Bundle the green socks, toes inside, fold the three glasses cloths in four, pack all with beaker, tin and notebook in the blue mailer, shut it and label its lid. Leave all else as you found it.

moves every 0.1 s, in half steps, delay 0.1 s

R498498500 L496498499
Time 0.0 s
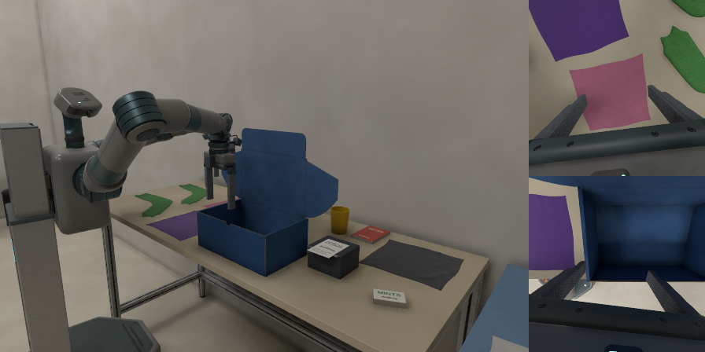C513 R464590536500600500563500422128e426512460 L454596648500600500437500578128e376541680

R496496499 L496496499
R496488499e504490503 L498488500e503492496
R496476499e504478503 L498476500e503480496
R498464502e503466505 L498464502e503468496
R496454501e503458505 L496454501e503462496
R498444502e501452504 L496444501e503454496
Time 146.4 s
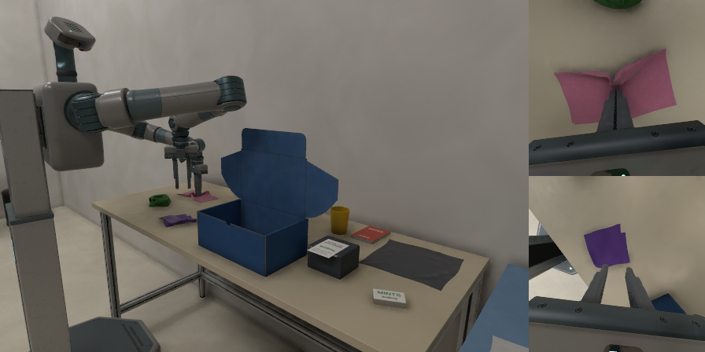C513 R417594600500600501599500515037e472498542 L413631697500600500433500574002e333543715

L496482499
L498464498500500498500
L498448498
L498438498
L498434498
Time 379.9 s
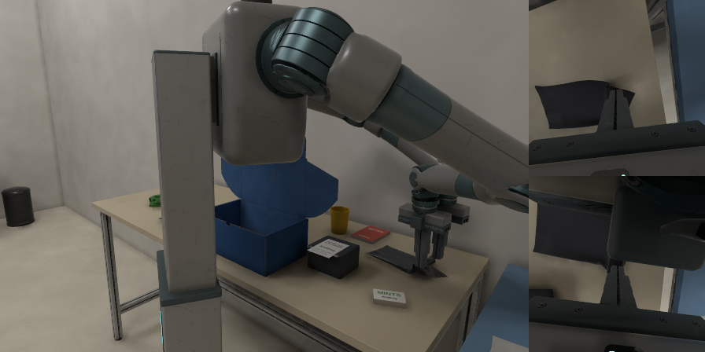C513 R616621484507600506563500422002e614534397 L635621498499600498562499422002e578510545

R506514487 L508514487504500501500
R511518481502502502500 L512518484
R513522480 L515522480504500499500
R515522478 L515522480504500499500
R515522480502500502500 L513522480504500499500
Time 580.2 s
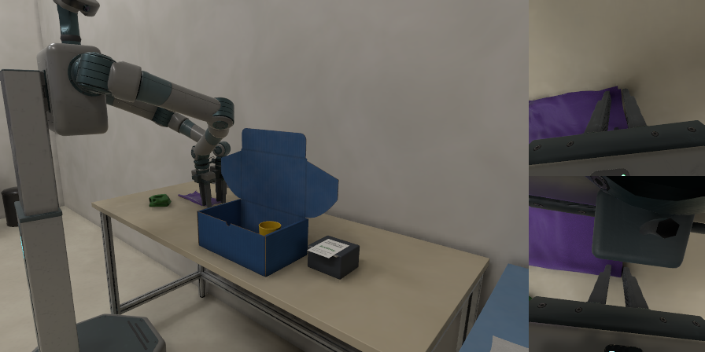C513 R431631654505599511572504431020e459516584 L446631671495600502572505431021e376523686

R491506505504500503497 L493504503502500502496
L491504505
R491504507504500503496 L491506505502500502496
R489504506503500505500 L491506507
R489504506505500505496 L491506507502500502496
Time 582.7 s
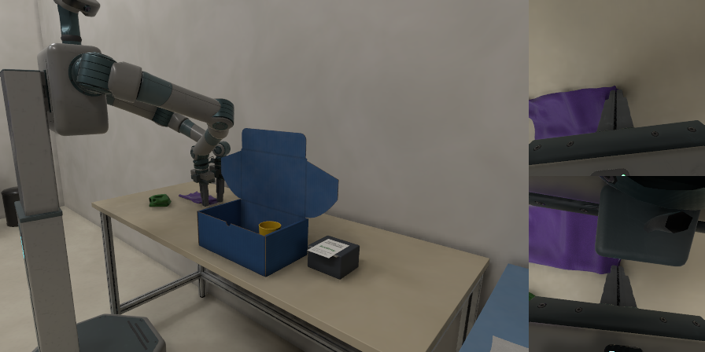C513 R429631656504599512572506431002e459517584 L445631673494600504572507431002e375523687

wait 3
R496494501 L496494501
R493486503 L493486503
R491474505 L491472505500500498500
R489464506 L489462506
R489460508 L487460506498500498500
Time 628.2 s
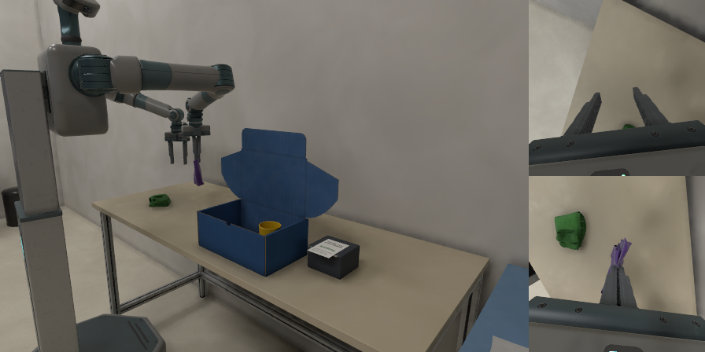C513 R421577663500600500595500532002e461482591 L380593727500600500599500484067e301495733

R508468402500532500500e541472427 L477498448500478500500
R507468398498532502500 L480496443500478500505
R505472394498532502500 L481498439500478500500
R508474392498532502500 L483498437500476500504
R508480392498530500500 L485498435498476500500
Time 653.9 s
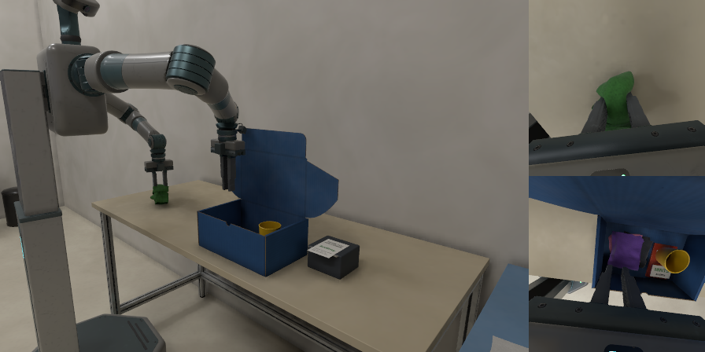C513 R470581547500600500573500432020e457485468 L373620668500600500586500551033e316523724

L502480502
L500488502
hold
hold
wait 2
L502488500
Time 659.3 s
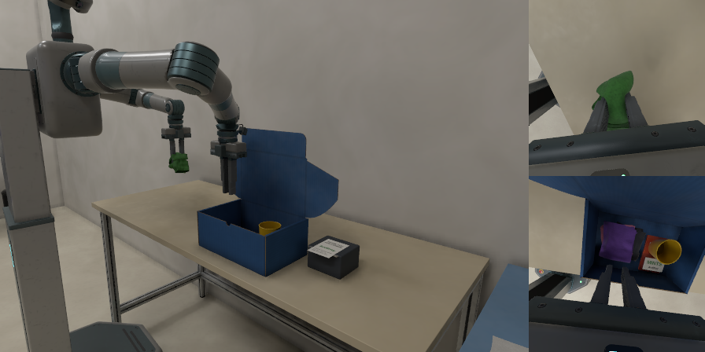C513 R471581536500600500575500434020e460485457 L398581659500600500576500565028e331501710

B499498500
B498497501
B498497501
B497496501
B496494501
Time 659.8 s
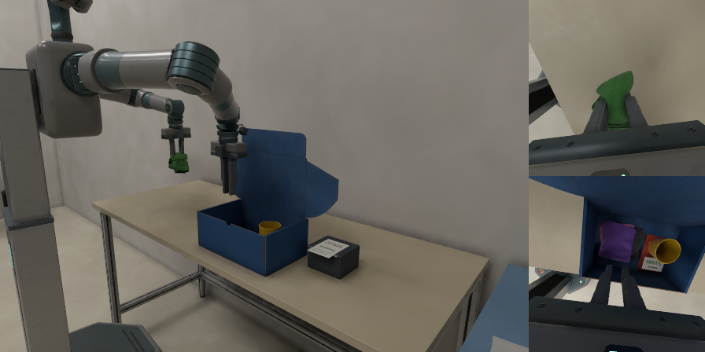C513 R472581535500600500575500434020e461485455 L398581657500600500576500565028e332501708

B495493502
B495493503
B495492503
B494492502
B494492502
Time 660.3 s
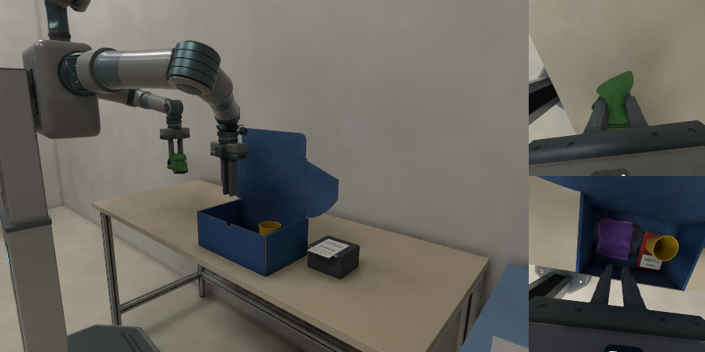C513 R472581531500600500576500435020e462485451 L398581653500600500575500566028e331501703

B494492502
B495491503
B495492503
B495493502
B495493501
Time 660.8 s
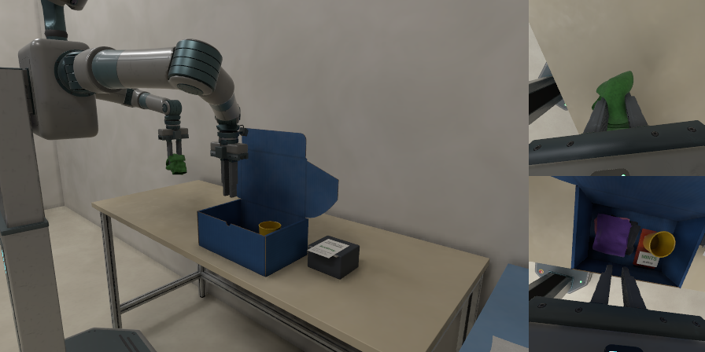C513 R473581527500600500576500435020e464485448 L397581648500600500575500566028e330501698

B496494502
B496495502
B497496501
B498497501
hold
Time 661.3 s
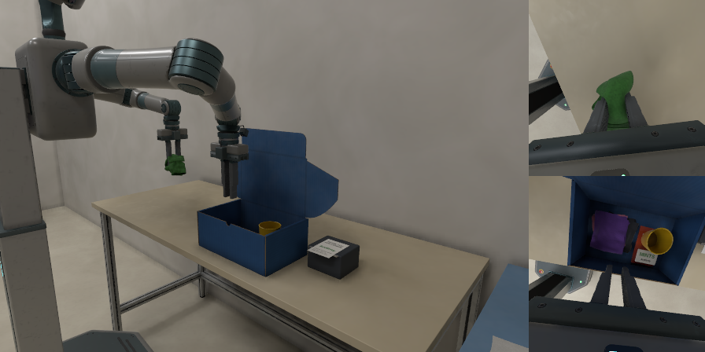C513 R473581525500600500577500436020e464485445 L397581645500600500575500567028e329501695

hold
B499499500
B498498500
B498496501
B497495501
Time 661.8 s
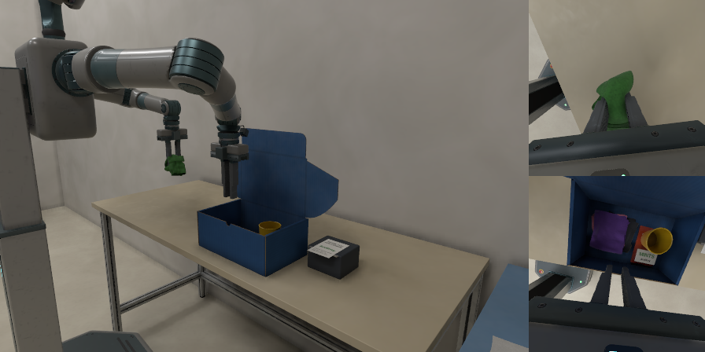C513 R474581524500600500577500436020e465485444 L397581645500600500574500567028e329501694

B496494502
B496494502
B495493502
B494492502
B494492503
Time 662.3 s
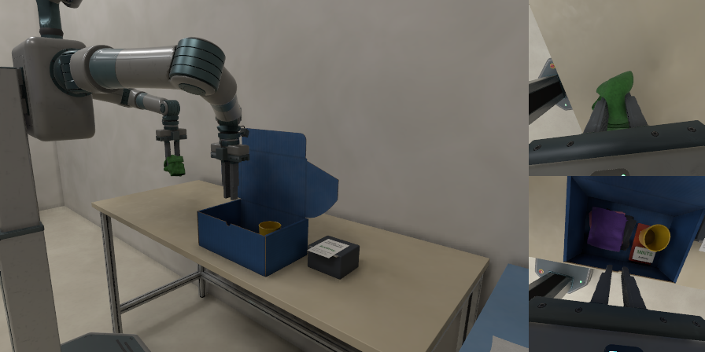C513 R474581521500600500577500436020e466485441 L397581641500600500574500567028e329501690

B495492503
B495492502
B494492502
B494492502
B495492502
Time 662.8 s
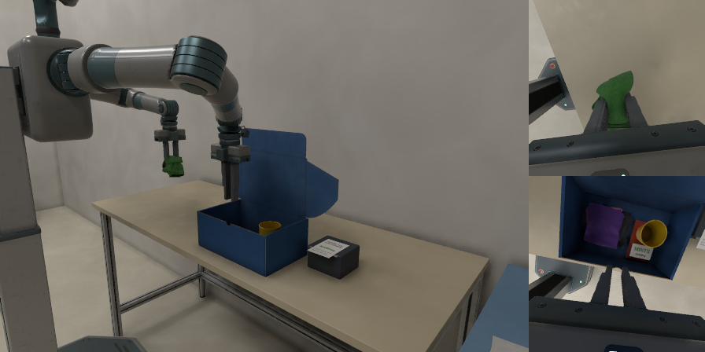C513 R475581517500600500578500437020e467485437 L396581636500600500573500568028e328501684

B495493502
B496494502
B497495502
B497496501
B498497501
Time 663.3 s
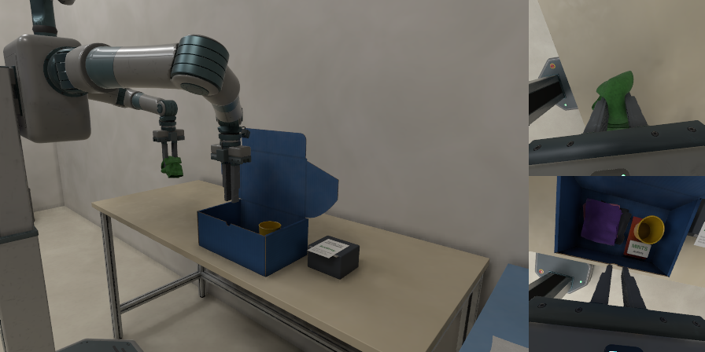C513 R476581514500600500578500438020e469485434 L396581633500600500573500569028e327501681

B499498501
hold
B499499500
hold
B498497501
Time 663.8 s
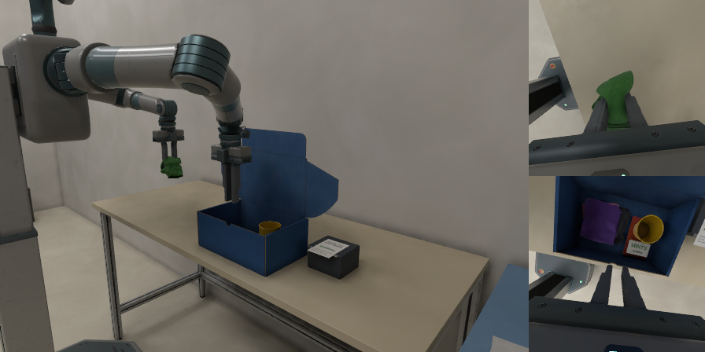C513 R476581513500600500578500438020e469485433 L396581632500600500573500569028e327501680

B497496501
B496495501
B496494502
B495493502
B495493502
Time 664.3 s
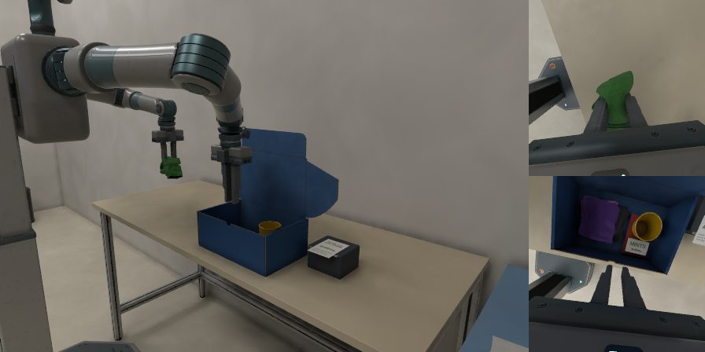C513 R476581511500600500579500438020e470485431 L396581629500600500572500569028e327501676

B495492502
B495492503
B494492503
B494491502
B494491502
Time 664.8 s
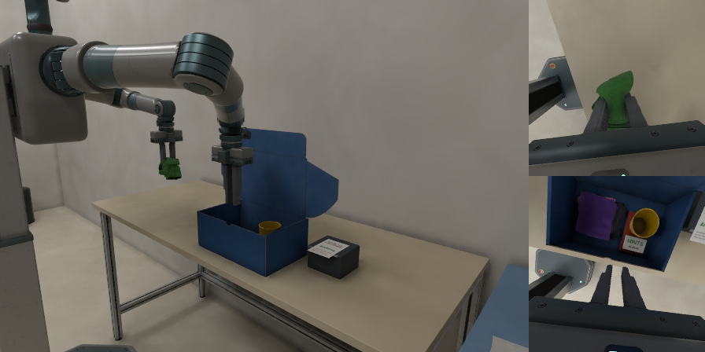C513 R477581507500600500579500439020e472485427 L396581624500600500572500570028e326501671

B494492503
B494492503
B495493502
B496493502
B496494502
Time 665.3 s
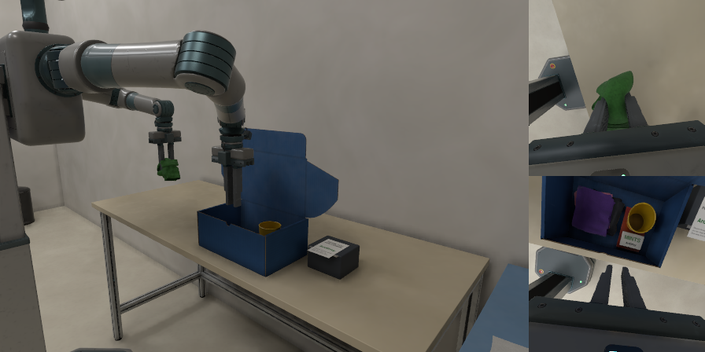C513 R478581503500600500580500440020e473485423 L396581620500600500571500570028e326501666

B496495501
B497496501
B498497501
B499498501
hold
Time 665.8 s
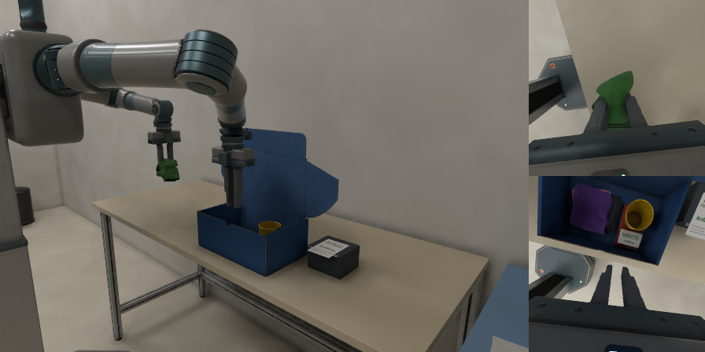C513 R479581501500600500580500440020e474485421 L396581617500600500571500571028e325501663

B499499500
hold
B498497501
B497496501
B496495502
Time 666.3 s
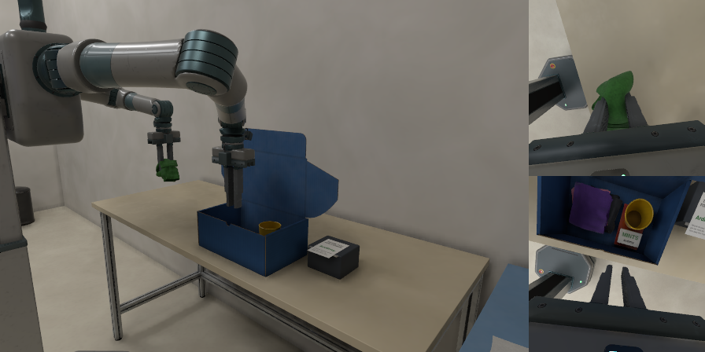C513 R479581500500600500580500440020e474485420 L396581616500600500571500571028e325501662

B496494502
B496493502
B495493502
B494492502
B494491502
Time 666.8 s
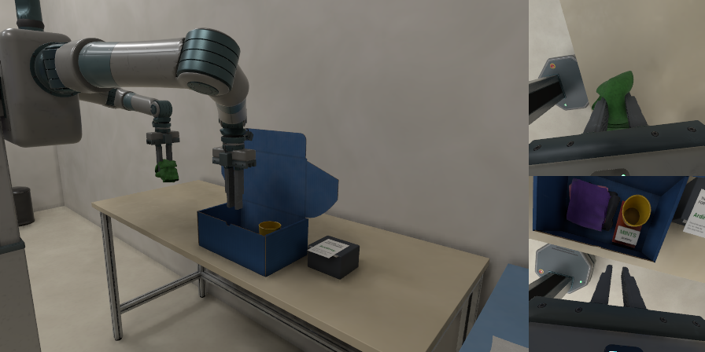C513 R480581497500600500581500441020e476485416 L396581612500600500570500571028e325501657

B495491503
B495492503
B494492502
B494492502
B495493502
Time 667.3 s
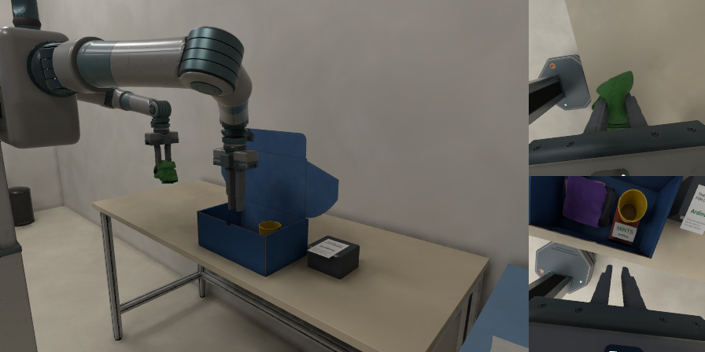C513 R481581493500600500581500441020e478485412 L396581608500600500569500572028e324501652

B496494502
B496495502
B496495502
B497496501
hold
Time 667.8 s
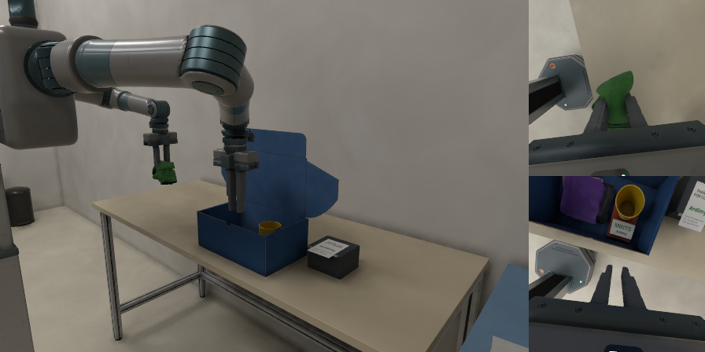C513 R482581490500600500581500442020e479485410 L395581604500600500569500573028e324501648

B500499500
B499499500
B498497501
B497495502
B496494502
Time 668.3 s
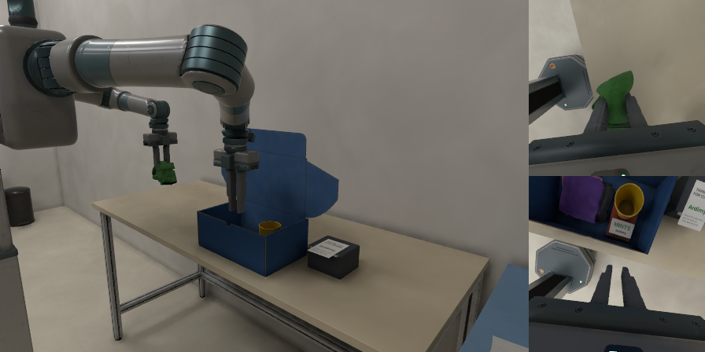C513 R482581490500600500582500442020e479485409 L395581603500600500569501573028e324501647

B495493502
B495493502
B496494502
B497496501
hold
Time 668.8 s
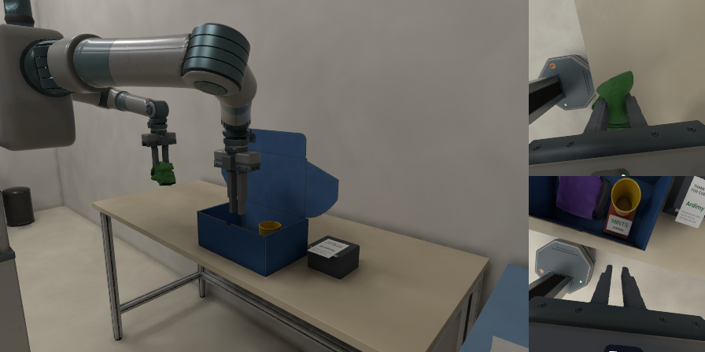C513 R483581486500600500582500443020e481485406 L396581599500600500568500573028e324501643

B500499500
B500498500
B500497500
B500496500
B500495500
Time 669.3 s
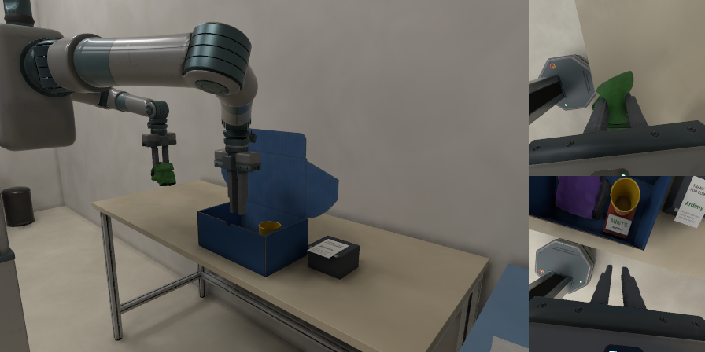C513 R483581486500600500582500443020e482485405 L396581599500600500568500573028e325501642

B500493500
B500492500
B500492500
B499491500
B499490500
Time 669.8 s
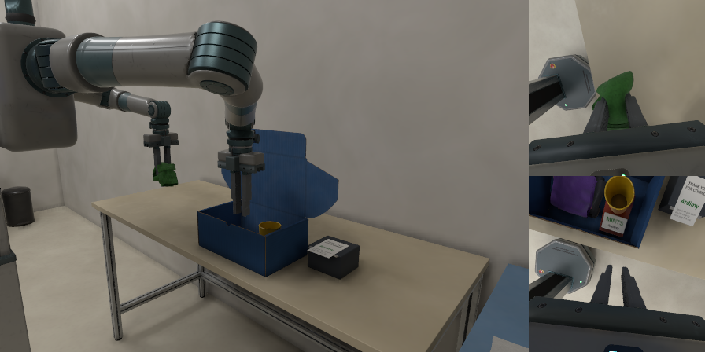C513 R486581483500600500582500443020e485485402 L399581596500600500568500573028e328501639

B500490500
B500490500
B500490500
B500490500
B500490500
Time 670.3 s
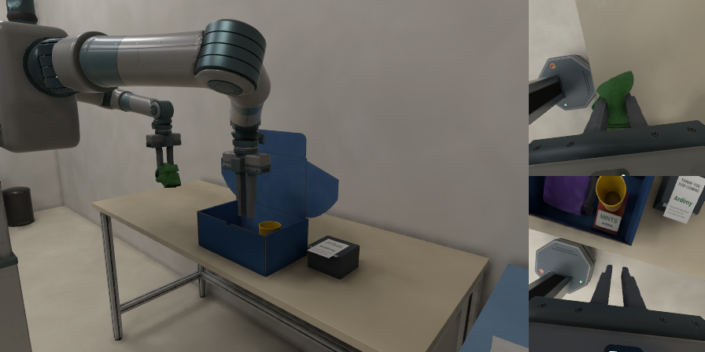C513 R490581479500600500582500443020e489485398 L403581592500600500568500573028e332501635

B500490500
B500491500
B500492500
B500493500
B500494500
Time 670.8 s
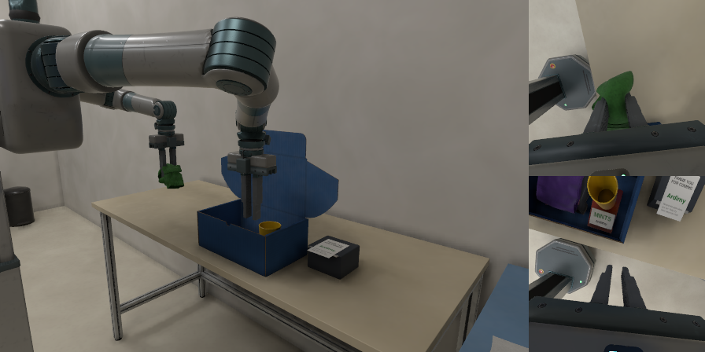C513 R494581475500600500582500443020e492485395 L407581588500600500568500573028e335501632

B500495500
B500496500
B500497500
hold
hold
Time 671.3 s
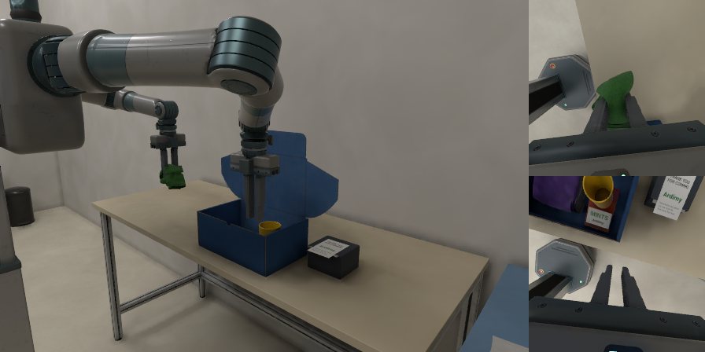C513 R495581474500600500582500443020e493485394 L408581587500600500568500573028e336501631

B500498500
B500497500
B500496500
B499494500
B499492500
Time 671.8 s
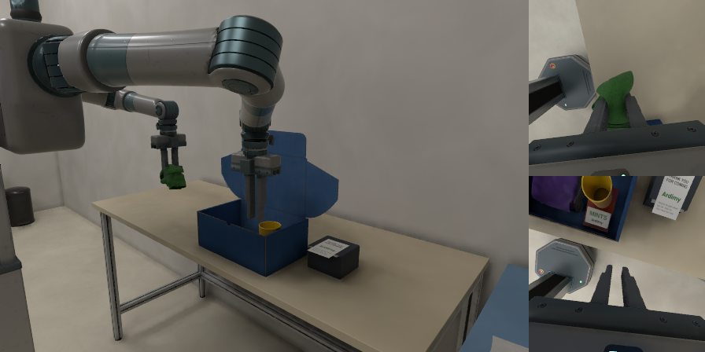C513 R496581473500600500582500443020e495485392 L409581586500600500568500573028e338501629

B500492500
B500492500
B500491500
B500490500
B500489500
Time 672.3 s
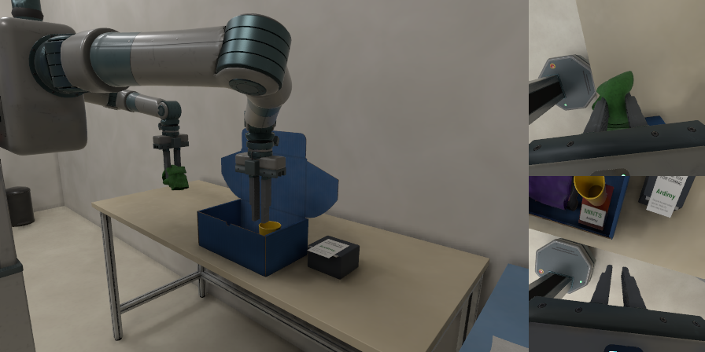C513 R500581469500600500582500443020e498485389 L413581582500600500568500573028e341501626

B500489500
B500490500
B500491499
B500491499
B500492500
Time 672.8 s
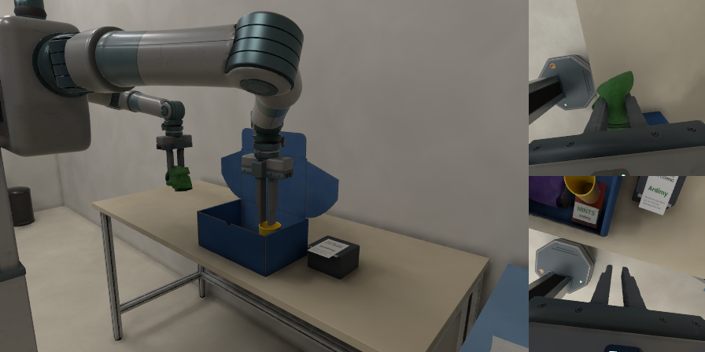C513 R504581465500600500582500443020e502485385 L417581578500600500568500573028e345501622

B500493501
B500494500
B500495500
B499497500
hold
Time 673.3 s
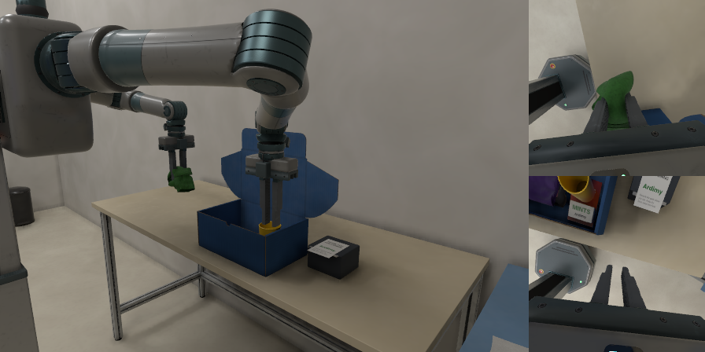C513 R506581463500600500582500443020e504485383 L419581576500600500568500573028e347501620

B500499500
hold
B500497500
B500496500
B500494500
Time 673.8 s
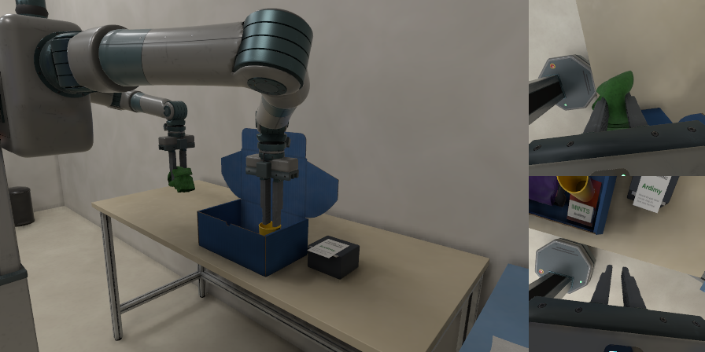C513 R507581463500600500582500443020e505485382 L420581576500600500568500573028e348501619

B500493500
B500492500
B500492500
B500491500
B500490500
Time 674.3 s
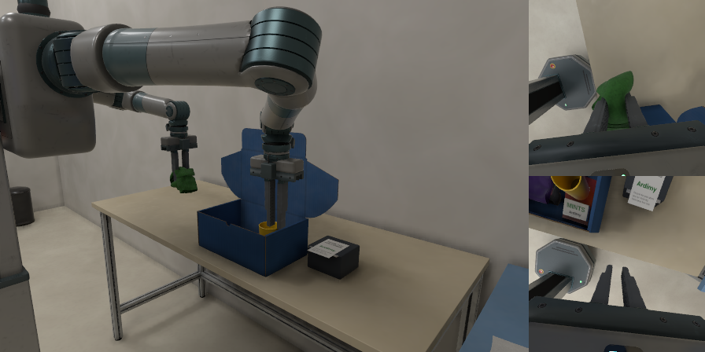C513 R510581459500600500582500443020e508485379 L423581573500600500568500573028e351501616

B500490500
B500490500
B500490500
B499490500
B499491500
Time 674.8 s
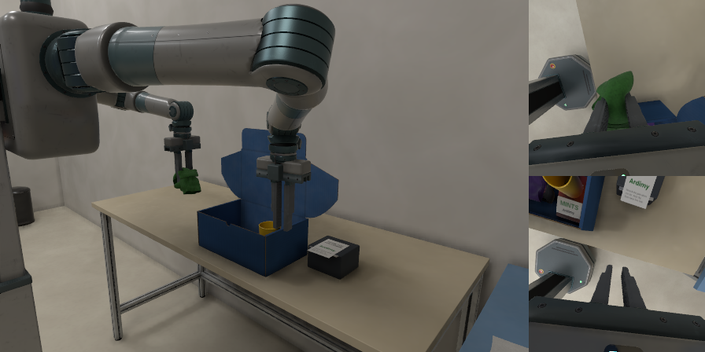C513 R514581456500600500582500443020e512485375 L427581569500600500568500573028e355501612

B500491500
B500492499
B500493500
B500495500
B500496500
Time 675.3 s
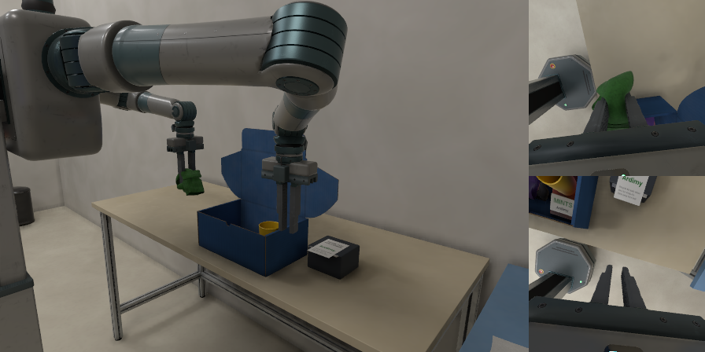C513 R517581452500600500582500443020e515485372 L430581566500600500568500573028e358501609

hold
B500499500
hold
B500498500
B500496500
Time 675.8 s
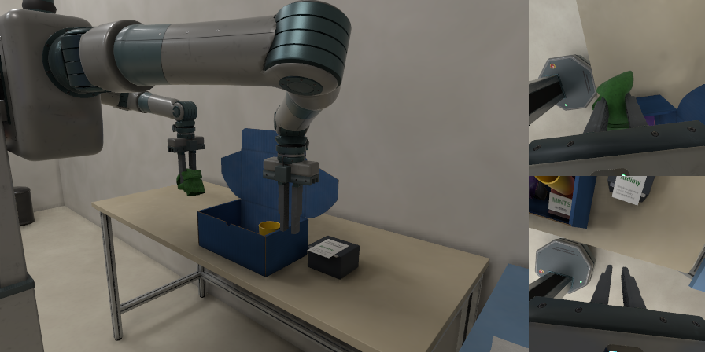C513 R517581452500600500582500443020e516485372 L430581565500600500568500573028e359501609

B500495500
B500494500
B500493500
B500492500
B500491500
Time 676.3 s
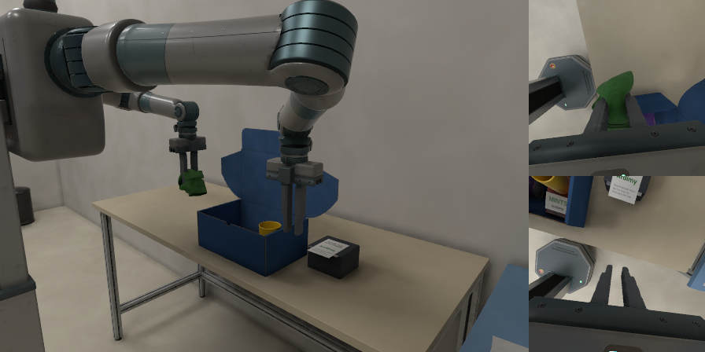C513 R520581449500600500582500443020e518485369 L433581563500600500568500573028e361501606

B500490500
B500490500
B500490500
B500490500
B499490500
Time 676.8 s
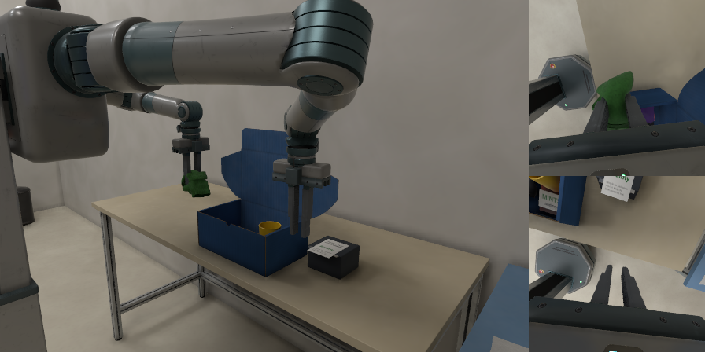C513 R524581446500600500582500443020e522485365 L437581559500600500568500573028e365501603

B499490500
B500491500
B500492500
B500493500
B500494500
